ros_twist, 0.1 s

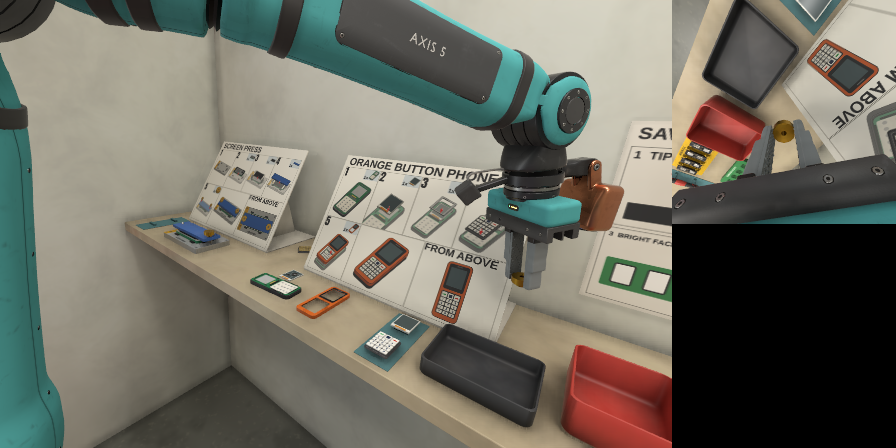R 440 -517 134, 7 -14 -99, 87 49 0, 25. Camera -39 -373 319, 92 28 -28, 30 -95 5

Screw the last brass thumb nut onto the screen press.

twist: {linear: {x: 0.009, y: 0.272, z: 0.042}, angular: {x: -0.14, y: -0.21, z: 1.68}}
gripper: {position: 0.000}
